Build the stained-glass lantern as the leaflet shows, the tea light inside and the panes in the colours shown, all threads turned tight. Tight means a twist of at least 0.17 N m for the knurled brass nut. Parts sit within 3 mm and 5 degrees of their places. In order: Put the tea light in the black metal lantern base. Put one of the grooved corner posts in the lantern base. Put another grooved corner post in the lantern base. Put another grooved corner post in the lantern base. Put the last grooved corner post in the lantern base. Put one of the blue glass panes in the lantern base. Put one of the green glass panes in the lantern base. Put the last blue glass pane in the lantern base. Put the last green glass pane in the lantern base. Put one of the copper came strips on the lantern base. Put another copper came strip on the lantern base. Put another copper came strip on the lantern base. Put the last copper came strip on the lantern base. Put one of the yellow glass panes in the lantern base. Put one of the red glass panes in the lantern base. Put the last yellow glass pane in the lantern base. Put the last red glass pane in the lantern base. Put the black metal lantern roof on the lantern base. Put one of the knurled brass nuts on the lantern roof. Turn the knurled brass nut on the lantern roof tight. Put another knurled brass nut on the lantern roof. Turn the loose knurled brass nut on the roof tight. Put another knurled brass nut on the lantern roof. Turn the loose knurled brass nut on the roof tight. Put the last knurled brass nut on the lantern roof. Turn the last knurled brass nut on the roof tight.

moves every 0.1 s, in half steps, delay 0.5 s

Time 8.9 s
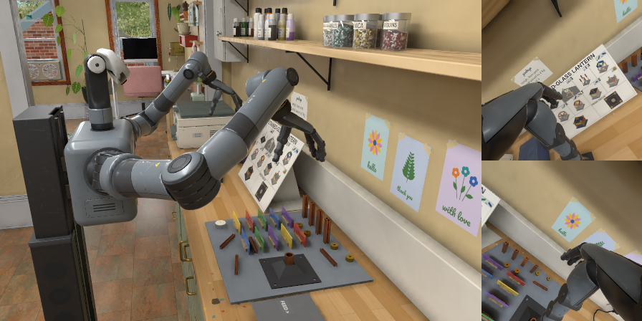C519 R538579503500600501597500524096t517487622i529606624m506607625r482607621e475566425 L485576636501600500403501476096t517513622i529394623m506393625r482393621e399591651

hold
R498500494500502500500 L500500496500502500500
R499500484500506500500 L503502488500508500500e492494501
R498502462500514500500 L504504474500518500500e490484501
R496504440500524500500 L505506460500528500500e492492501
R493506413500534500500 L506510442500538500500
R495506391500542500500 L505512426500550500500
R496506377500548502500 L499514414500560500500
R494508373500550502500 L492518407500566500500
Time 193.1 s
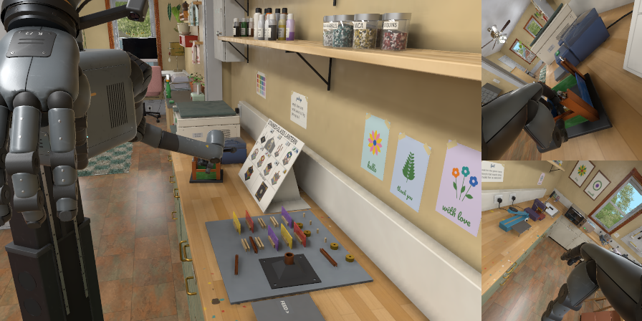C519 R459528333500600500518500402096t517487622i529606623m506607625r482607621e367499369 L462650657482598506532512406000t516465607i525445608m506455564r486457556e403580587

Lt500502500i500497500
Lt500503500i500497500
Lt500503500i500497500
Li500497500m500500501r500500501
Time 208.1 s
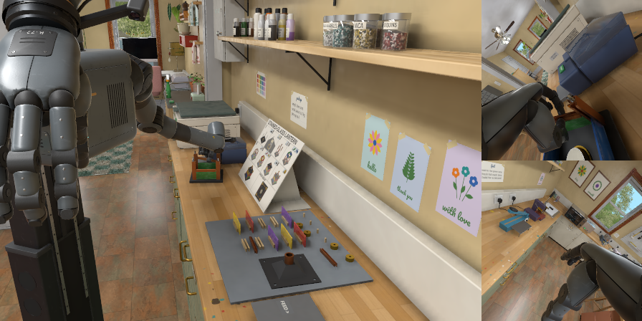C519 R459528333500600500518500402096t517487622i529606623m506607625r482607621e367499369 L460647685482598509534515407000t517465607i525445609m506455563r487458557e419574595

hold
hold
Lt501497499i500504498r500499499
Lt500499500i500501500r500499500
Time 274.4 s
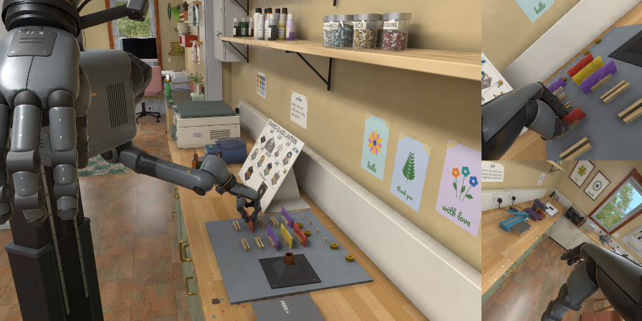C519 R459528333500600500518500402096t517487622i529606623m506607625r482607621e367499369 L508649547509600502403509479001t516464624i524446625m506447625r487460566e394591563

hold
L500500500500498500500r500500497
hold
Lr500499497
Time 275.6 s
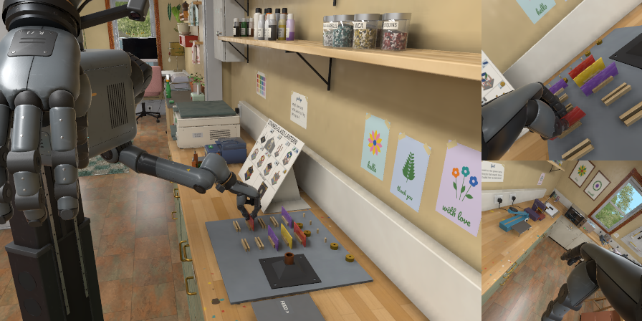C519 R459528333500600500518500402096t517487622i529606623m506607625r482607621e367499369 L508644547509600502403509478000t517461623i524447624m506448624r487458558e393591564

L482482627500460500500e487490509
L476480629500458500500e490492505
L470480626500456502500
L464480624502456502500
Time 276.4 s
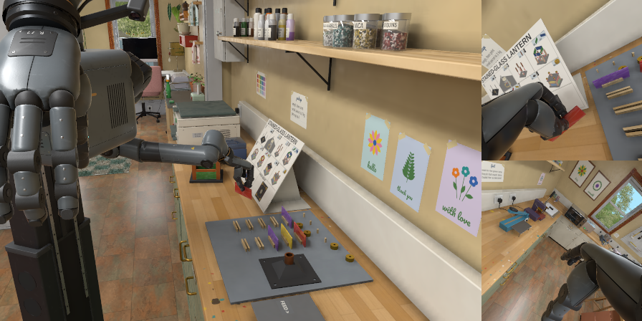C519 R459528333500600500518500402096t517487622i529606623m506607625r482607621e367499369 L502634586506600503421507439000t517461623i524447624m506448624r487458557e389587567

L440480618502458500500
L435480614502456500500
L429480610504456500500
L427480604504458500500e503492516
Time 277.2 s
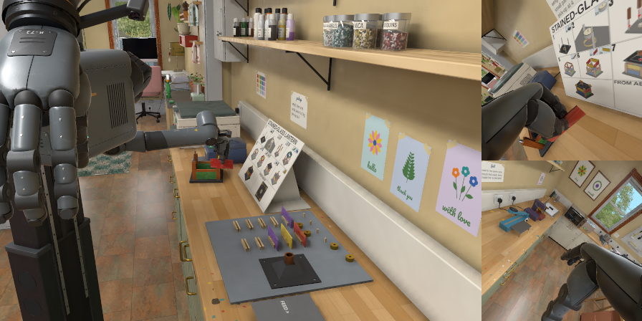C519 R459528333500600500518500402096t517487622i529606623m506607625r482607621e367499369 L476625640502600507478508403000t517461623i524447624m506448624r487458557e390586570

L485496519502492500500
L494498506
hold
hold
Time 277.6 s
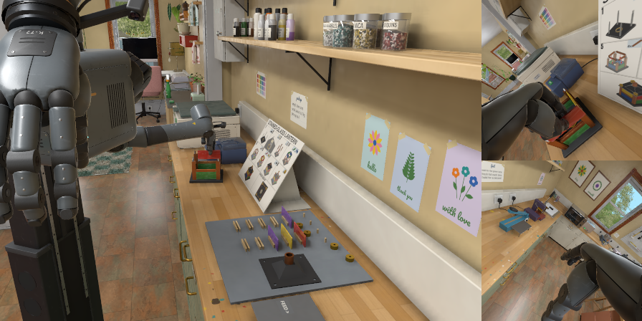C519 R459528333500600500518500402096t517487622i529606623m506607625r482607621e367499369 L465623654501600508498508400000t517461623i524447624m506448624r487458557e390584573

hold
hold
hold
hold
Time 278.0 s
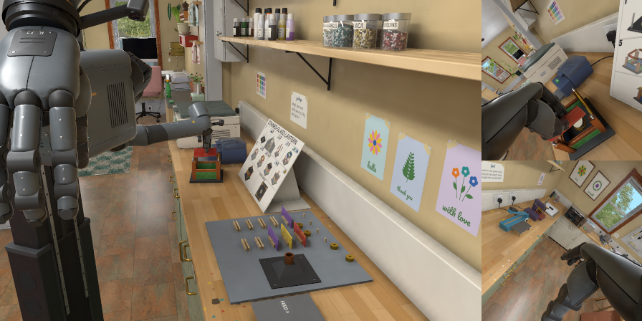C519 R459528333500600500518500402096t517487622i529606623m506607625r482607621e367499369 L463622657500600509501509400000t517461623i524447624m506448624r487458557e390584574

L502506500498504506500
L502514500495508510500
L504518502495508512500
L502518502497508510500
L502516502
L500514500
L502510498
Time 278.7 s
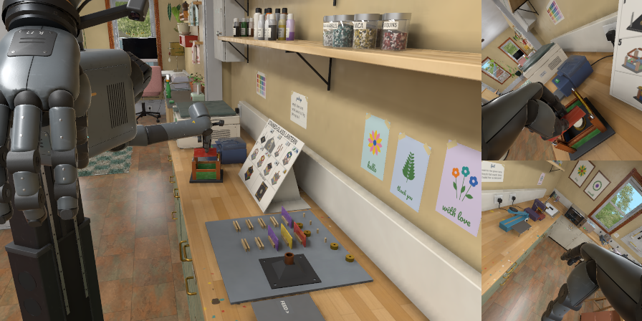C519 R459528333500600500518500402096t517487622i529606623m506607625r482607621e367499369 L463623657498600508499508400000t517461623i524447624m506448624r487458557e391584575

L504506498
L504506500
L502506500498500498500
L500508500498500496500
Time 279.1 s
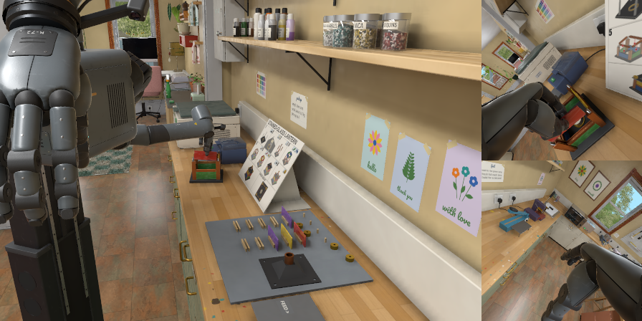C519 R459528333500600500518500402096t517487622i529606623m506607625r482607621e367499369 L463627657493600507494506400000t517461623i524447624m506448624r487458557e392583576

L500508500
hold
hold
L500500500
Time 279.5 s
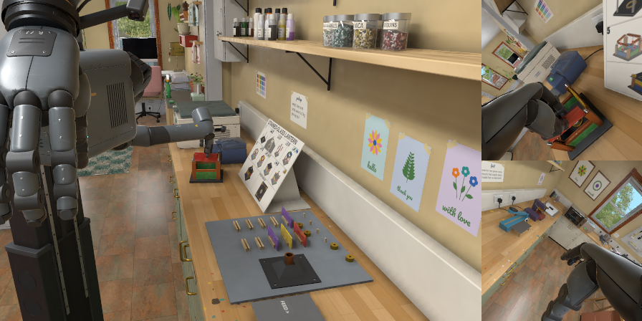C519 R459528333500600500518500402096t517487622i529606623m506607625r482607621e367499369 L464629657493600506494506400000t517461623i524447624m506448624r487458557e393584576

hold
L500500500500500498500
L498504500500500496500
L496510500500500494500
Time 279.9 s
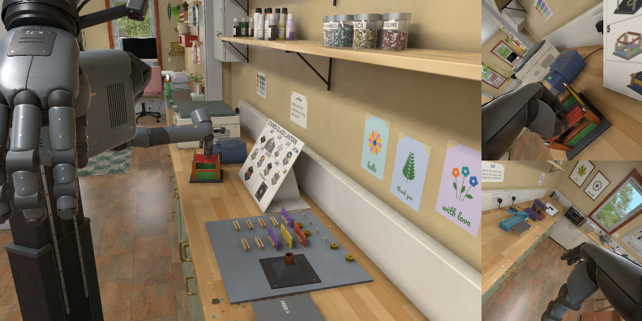C519 R459528333500600500518500402096t517487622i529606623m506607625r482607621e367499369 L464630657494600506495505400000t517461623i524447624m506448624r487458557e392584575

L496518500500500494500
L496524500500500494500
L498526500
L498526500
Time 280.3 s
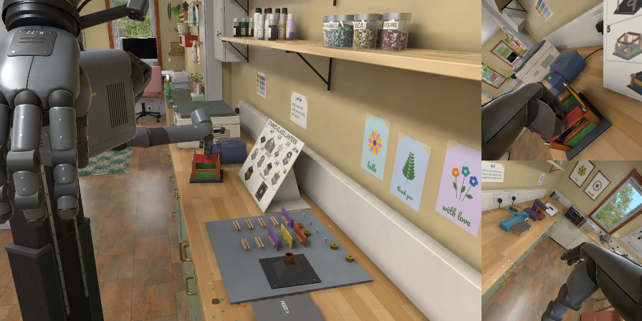C519 R459528333500600500518500402096t517487622i529606623m506607625r482607621e367499369 L464630657496600506494506400000t517461623i524447624m506448624r487458557e392584575

L500522500
L500516500
hold
hold
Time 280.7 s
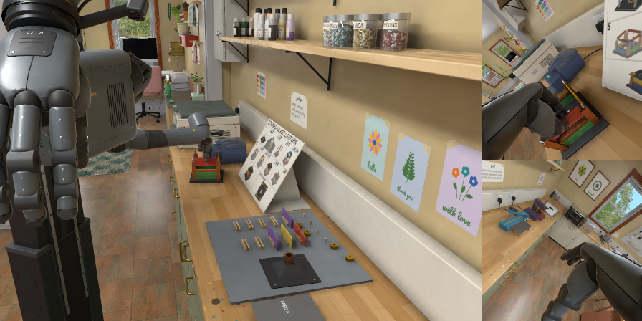C519 R459528333500600500518500402096t517487622i529606623m506607625r482607621e367499369 L463635657499600506495506400000t517461623i524447624m506448624r487458557e391585573

hold
Lt502481492r500499499
Lt501491497i500504499m500505498
Lt500501500i500499500m500499500r500501500
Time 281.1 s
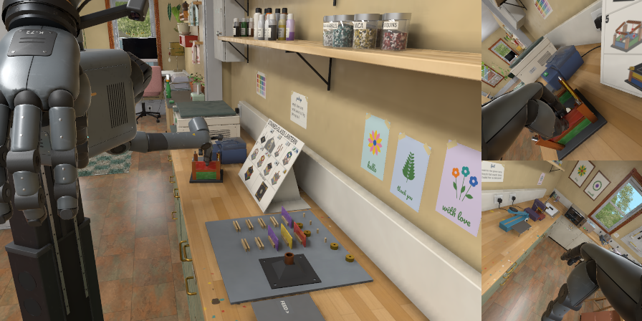C519 R459528333500600500518500402096t517487622i529606623m506607625r482607621e367499369 L463638657499600506494506400000t517461623i524447624m506448624r487458557e392586572

Lr500501501
Lt500501500i500499500m500499500
Lt500502500i500498500m500498500
Lt500503500i500497500m500497500
Lt500508500i501493500m500491500r500501504
Lt500506500r500501505
Lt500503501r500502506
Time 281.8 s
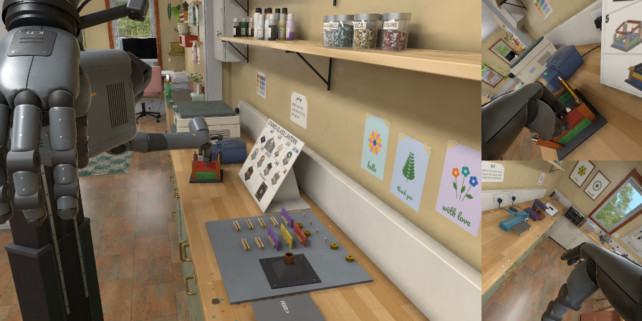C519 R459528333500600500518500402096t517487622i529606623m506607625r482607621e367499369 L463638657500600506495506400001t517463623i524445624m506446625r487458557e392586572

Li500498501r500501505
Li500499500r500500504
Li500499500
hold
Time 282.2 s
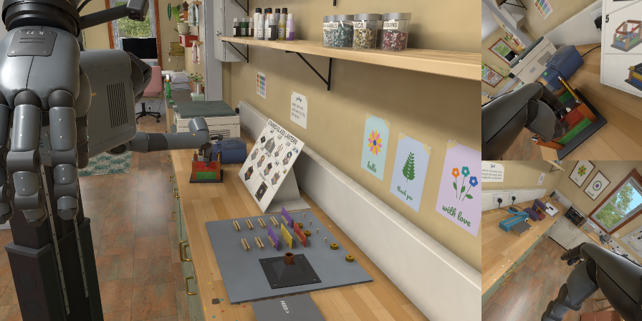C519 R459528333500600500518500402096t517487622i529606623m506607625r482607621e367499369 L463638657499600506495506400012t517468623i525440624m506440625r487459560e392586572

hold
L500488500e494494508
L500470500
L502448494500502500500
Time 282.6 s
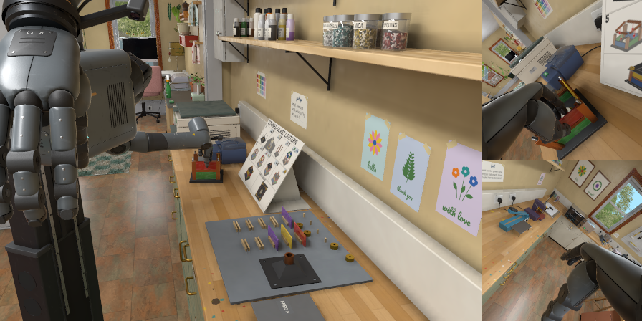C519 R459528333500600500518500402096t517487622i529606623m506607625r482607621e367499369 L463638657499600506495506400016t516470624i525437625m506437625r487460566e392586572

L509438485500504500500t500501500i500499500m500499500
L523458457500512500500
L538486430500520500500m500499500
L552504405498526502500e485504477
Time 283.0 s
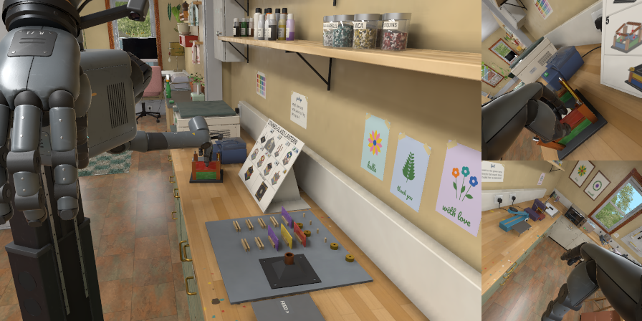C519 R459528333500600500518500402096t517487622i529606623m506607625r482607621e367499369 L463634657500600506495506400017t517470624i525436625m506437625r487460566e391585573

L561510390498530500500e488506475
L563514384498532500500e492510473
L566514382498534500500e493504486
L564514382498532500500e498500494
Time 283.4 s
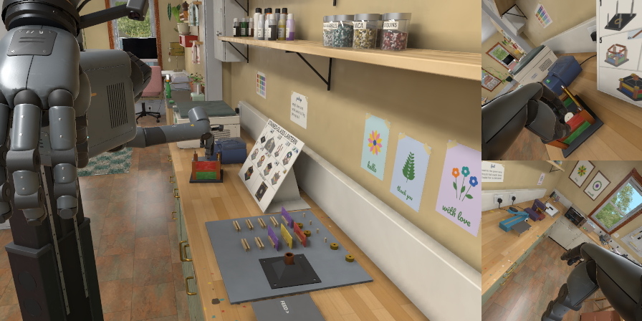C519 R459528333500600500518500402096t517487622i529606623m506607625r482607621e367499369 L468627648500600507486507401018t516471624i525436625m506436625r487460566e388585571

L564514382498532498500e504506492
L564514382498532498500e513512491
L564514382498534500500
L565514384498534500500
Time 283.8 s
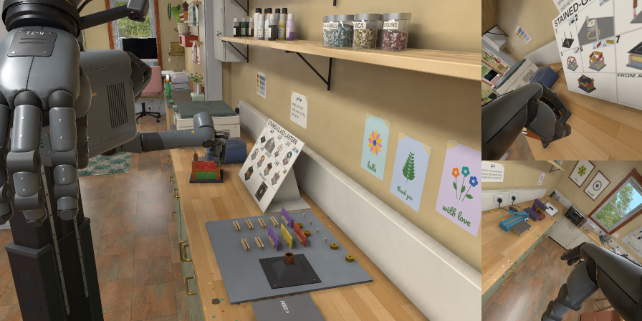C519 R459528333500600500518500402096t517487622i529606623m506607625r482607621e367499369 L481629624501600506464506407019t516471624i525435625m506436625r487460566e386586567

L565514384498532498500
L563512386500532498500
L563512384500532498500e544518497
L563514384500532498500
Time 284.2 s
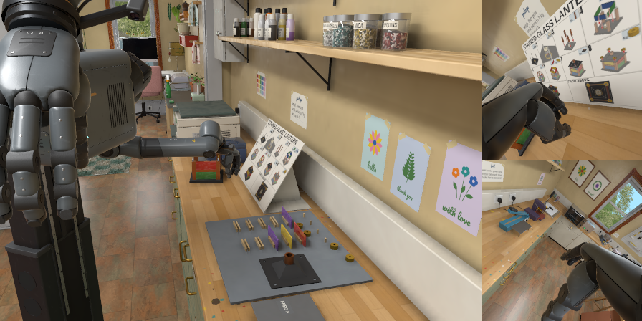C519 R459528333500600500518500402096t517487622i529606623m506607625r482607621e367499369 L495631598503600505443506418019t516471624i525435625m506436625r487460566e389588565

L563514386498532500500
L565512384498534500500
L563512384500534498500
L563512384500532498500
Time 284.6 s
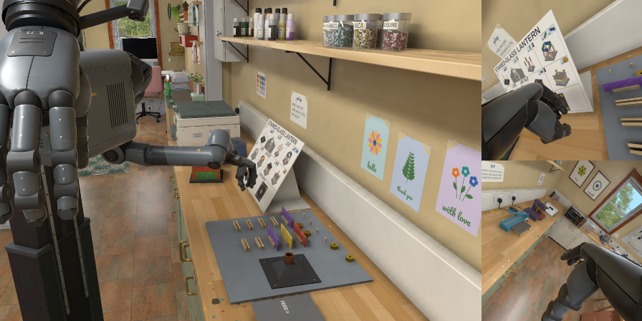C519 R459528333500600500518500402096t517487622i529606623m506607625r482607621e367499369 L509634573505600504425507435019t516471624i525435625m506436625r487460566e398592563

L563512386500532498500e571512482
L554510401500528498500e565508484
L545508421500522498500e553506483
L532506444498516498500
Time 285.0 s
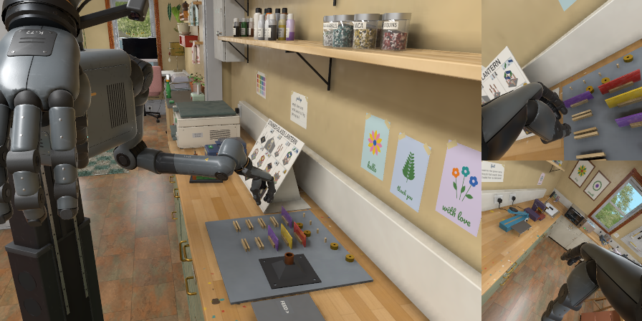C519 R459528333500600500518500402096t517487622i529606623m506607625r482607621e367499369 L523637548507600503411507455019t516471624i525435625m506436625r487460566e411597560

L518504465498510498500
L507502486
L502498498500502500500
hold
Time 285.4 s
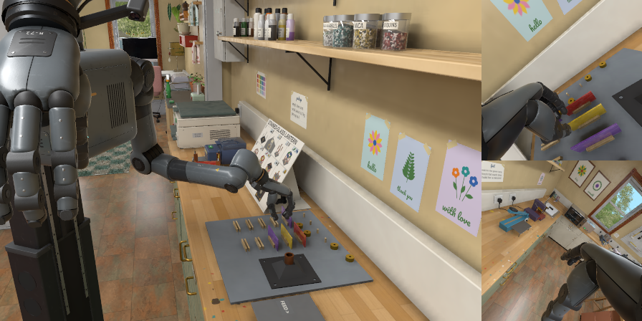C519 R459528333500600500518500402096t517487622i529606623m506607625r482607621e367499369 L534639526508600503404509474019t516471624i525435625m506436625r487460566e424599556

L500500500
hold
hold
hold
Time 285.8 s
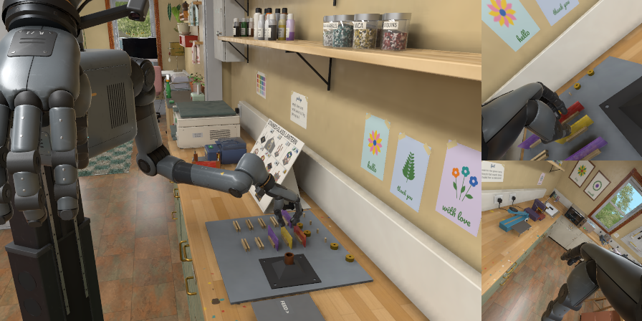C519 R459528333500600500518500402096t517487622i529606623m506607625r482607621e367499369 L537639521509600502403509479019t516471624i525435625m506436625r487460566e427599555

L498510500
L498520500
L498532500500498500500
L500540498
L500536498
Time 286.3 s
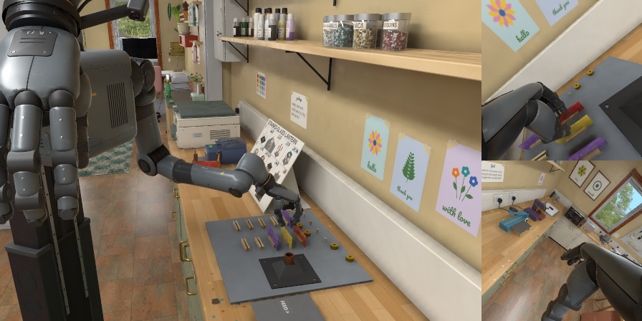C519 R459528333500600500518500402096t517487622i529606623m506607625r482607621e367499369 L537640521509600502403509479019t516471624i525435625m506436625r487460566e427599555

L500526500
L498514500
hold
hold
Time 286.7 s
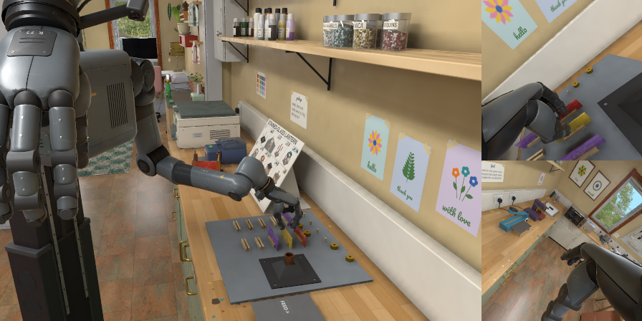C519 R459528333500600500518500402096t517487622i529606623m506607625r482607621e367499369 L537645521509600502403509478019t516471624i525435625m506436625r487460566e427599554

hold
Lt500493500i500505500m500506500
hold
Lt500493500i499505500m500506500
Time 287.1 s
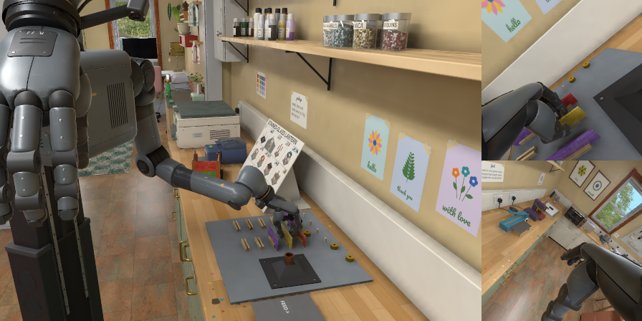C519 R459528333500600500518500402096t517487622i529606623m506607625r482607621e367499369 L537649521509600502403509478019t516471624i525435625m506436625r487460566e427600553

Lt500494500i499505500m500506500
Lt500494500i499505500m500506500
Lt500495500i499506500m500506500
Lt501497499i500503500m500502499
Lt502489496i500504498m500505497r500500499
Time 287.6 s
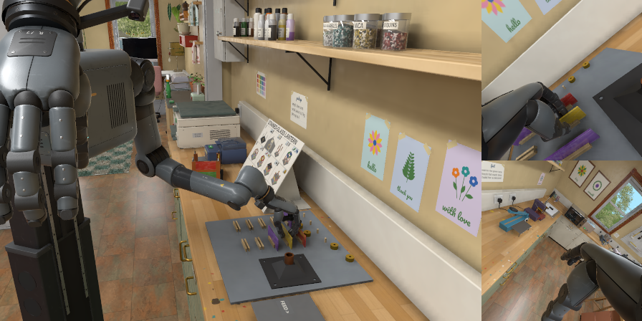C519 R459528333500600500518500402096t517487622i529606623m506607625r482607621e367499369 L537649521509600502403509478008t516465624i525440625m506441625r487460566e427600553

Lt503480491i499507496m500509494r500500497
Lt503475489i499511495m500512494
Lm500512494r500500497
L500492500r500500497
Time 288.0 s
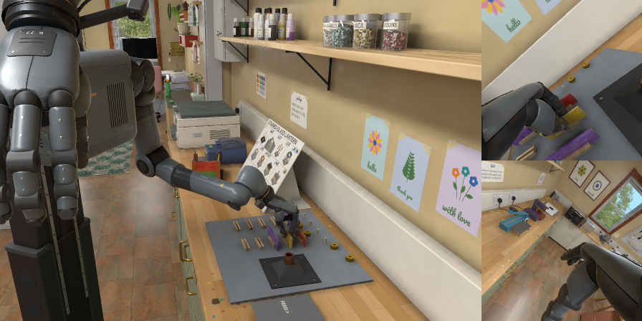C519 R459528333500600500518500402096t517487622i529606623m506607625r482607621e367499369 L537649521509600502403509478000t516462625i524445625m506445626r487460566e427599553

L502482500
L502462502r500500497
L502440506
L500420524500502500500r500499497e502494524
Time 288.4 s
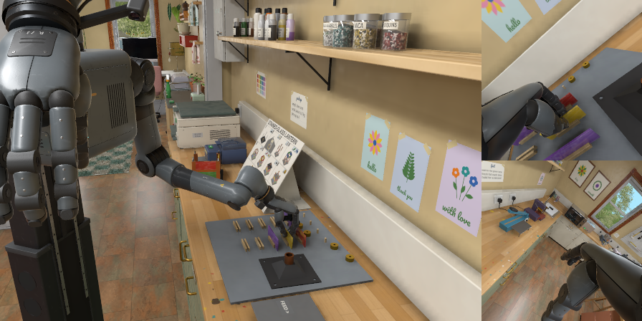C519 R459528333500600500518500402096t517487622i529606623m506607625r482607621e367499369 L537650521509600502403509478000t516459623i524445624m506446625r487459563e427600553

L501408548e504490538
L498404568500504500500
L495406582r500499498
L488408587500504502500
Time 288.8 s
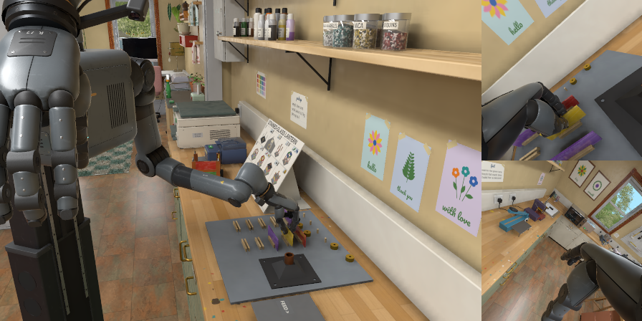C519 R459528333500600500518500402096t517487622i529606623m506607625r482607621e367499369 L537644521509600502403509478000t516459623i524445624m506446625r487459560e427599554

L482414591500504502500
L476422595500504500500
L470428600500504500500
L463436604
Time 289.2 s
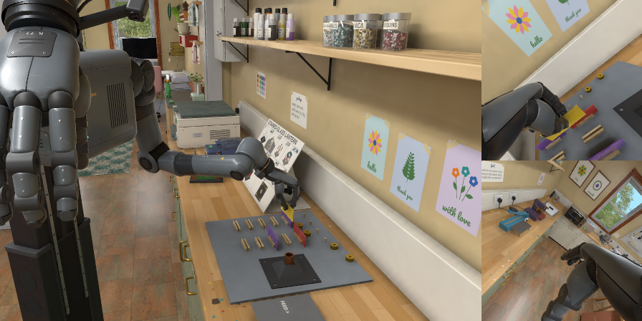C519 R459528333500600500518500402096t517487622i529606623m506607625r482607621e367499369 L537624532509600502402510480000t516459623i524445624m506446625r487458558e427597563

L459442608500504500500
L455452609
L451456609502504500500
L447464609
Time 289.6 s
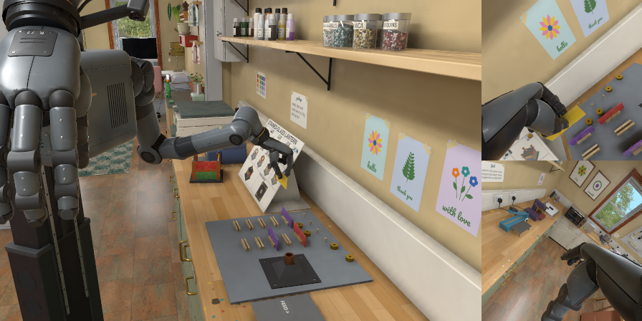C519 R459528333500600500518500402096t517487622i529606623m506607625r482607621e367499369 L532605556509600501402509483000t516459623i524445624m506446625r486458556e422592573

L443470611500504500500
L439478610
L437484610500502502500
L435492608500504502500
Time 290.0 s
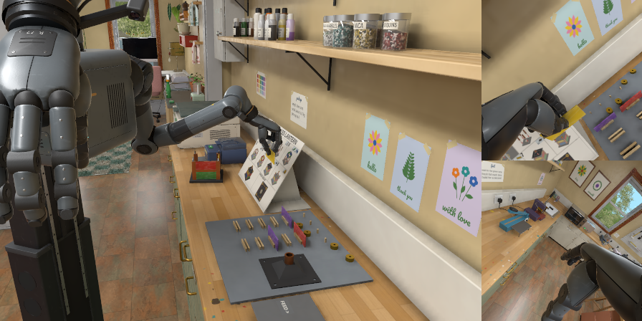C519 R459528333500600500518500402096t517487622i529606623m506607625r482607621e367499369 L524595576509600501402509485000t516459623i524445624m506446625r486458556e413587581

L431496608
L427504608502502500500
L427510604502502500500
L423516601500504500500
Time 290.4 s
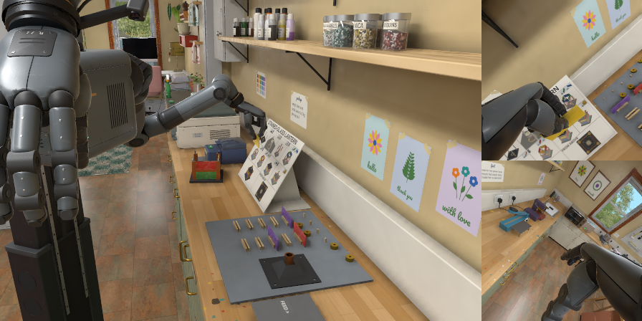C519 R459528333500600500518500402096t517487622i529606623m506607625r482607621e367499369 L511589600509600501401509488000t516459623i524445624m506446625r486458556e402581584

L422522599500504500500
L422530593
L420538591500502500500
L418544585500504500500
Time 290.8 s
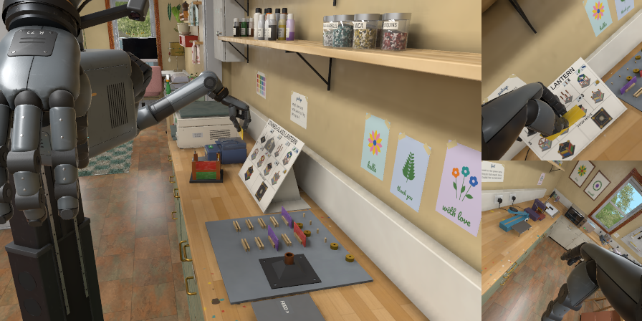C519 R459528333500600500518500402096t517487622i529606623m506607625r482607621e367499369 L496589623509600501401509490000t516459623i524445624m506446625r486458556e394577585

L415552581502504500500
L415560571502504500500
L416568563
L423570551500504502500
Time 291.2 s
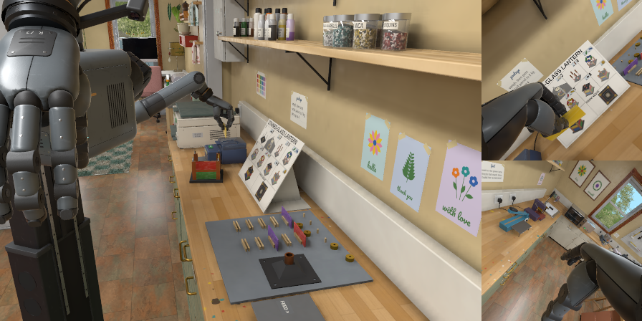C519 R459528333500600500518500402096t517487622i529606623m506607625r482607621e367499369 L479595644509600500401509493000t516459623i524445624m506446625r486458556e389574586

L433566540
L450554527502502500500
L467536514
L484518507
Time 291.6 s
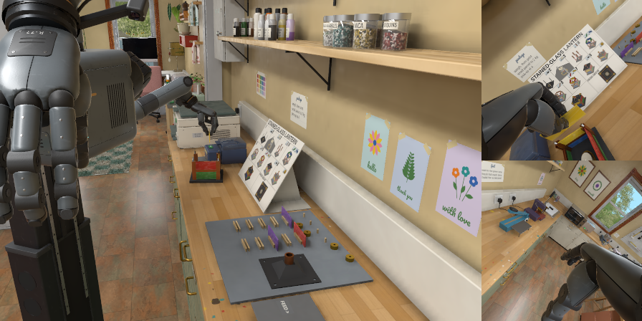C519 R459528333500600500518500402096t517487622i529606623m506607625r482607621e367499369 L459609662509600500401509496000t516459623i524445624m506446625r486458556e388572587

L494506502
hold
hold
hold
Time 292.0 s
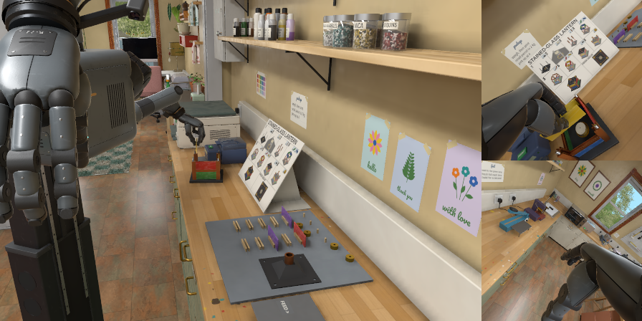C519 R459528333500600500518500402096t517487622i529606623m506607625r482607621e367499369 L448621668509600500400509498000t516459623i524445624m506446625r486458556e389571588

hold
L500500500500502500500
hold
hold
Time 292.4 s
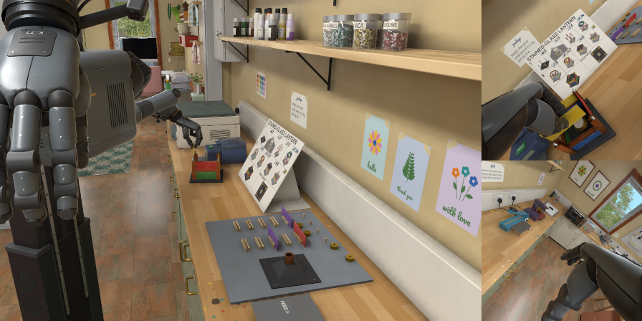C519 R459528333500600500518500402096t517487622i529606623m506607625r482607621e367499369 L447622668509600500400509498000t516459623i524445624m506446625r486458556e389571588

L498508500504502500500
L496518500508506501500
L496522498508508501500
L498522498508506501500
L498518500
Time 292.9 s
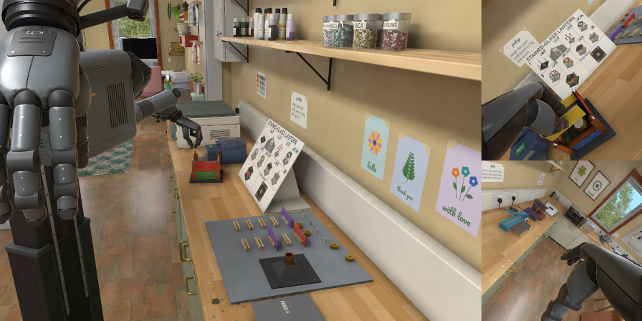C519 R459528333500600500518500402096t517487622i529606623m506607625r482607621e367499369 L447622668509600500400509499000t516459623i524445624m506446625r486458556e390571588

L500514500
L500508498
L500506496
L500506496
